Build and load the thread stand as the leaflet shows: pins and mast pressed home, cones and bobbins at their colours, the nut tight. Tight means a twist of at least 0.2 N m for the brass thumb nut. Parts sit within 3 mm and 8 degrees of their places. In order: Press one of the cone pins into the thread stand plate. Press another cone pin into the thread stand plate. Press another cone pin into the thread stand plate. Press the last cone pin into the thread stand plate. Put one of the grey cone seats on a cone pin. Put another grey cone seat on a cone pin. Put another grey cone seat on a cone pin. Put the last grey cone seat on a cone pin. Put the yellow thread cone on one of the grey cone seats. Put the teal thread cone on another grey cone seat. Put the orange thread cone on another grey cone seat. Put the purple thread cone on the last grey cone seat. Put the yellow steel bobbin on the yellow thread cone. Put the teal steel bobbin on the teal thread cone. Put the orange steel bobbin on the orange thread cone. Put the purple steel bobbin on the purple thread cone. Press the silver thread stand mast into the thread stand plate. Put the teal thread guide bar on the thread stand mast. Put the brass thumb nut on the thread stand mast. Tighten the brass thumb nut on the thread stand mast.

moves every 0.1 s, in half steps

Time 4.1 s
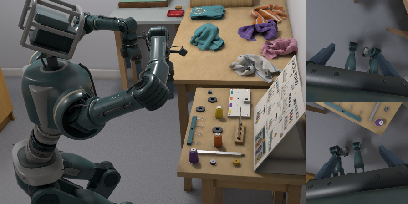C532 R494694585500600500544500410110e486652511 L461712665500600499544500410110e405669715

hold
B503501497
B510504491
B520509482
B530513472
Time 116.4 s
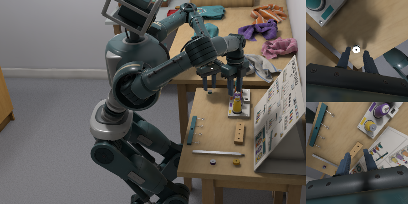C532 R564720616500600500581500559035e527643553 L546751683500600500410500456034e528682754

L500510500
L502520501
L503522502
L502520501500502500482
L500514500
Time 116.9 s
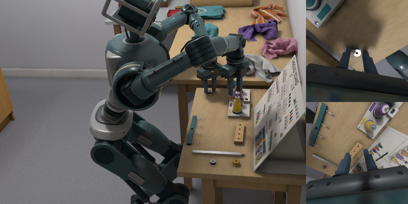C532 R564720616500600500581500559035e527643553 L546756683500600500410500456027e528684754

L500508500
hold
L502502501500498500494
hold
hold
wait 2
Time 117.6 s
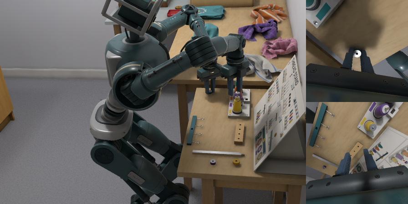C532 R564720616500600500581500559035e527643553 L546756683500600500410500456020e528684754

L500484500
L504466500
L515442497
L530426492
L550420485e514462483
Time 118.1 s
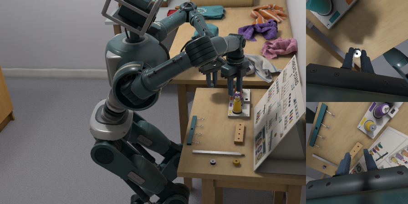C532 R564720616500600500581500559035e527643553 L549747683500600500410500456020e528680754

L569426480e526458466
L583436476
L588446474501500498500
L586462475
L576476479
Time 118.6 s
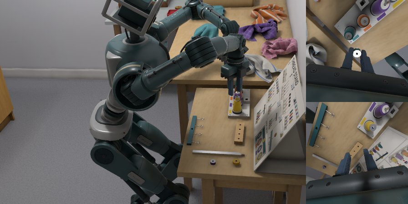C532 R564720616500600500581500559035e526643553 L570729676499600500410499456020e537672743

L554496487
L530512492
L511514497
L503506499
hold
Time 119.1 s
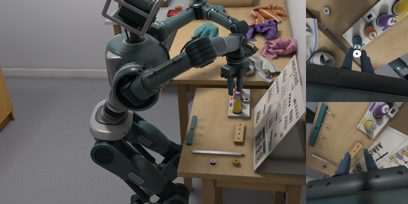C532 R564720616500600500581500559035e526643553 L578729674500600500410500456020e540673739

hold
L500504500
L500508500502500501500
L500514500
L500518500
L497520501
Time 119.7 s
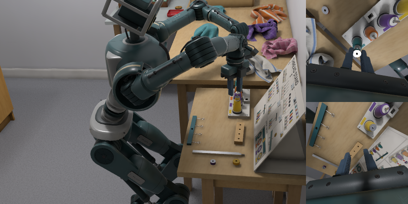C532 R564720616500600500581500559035e526643553 L578732674499600501410500456020e541674739

L497518501
L500518500e500500500
L500516500
L500508500
hold
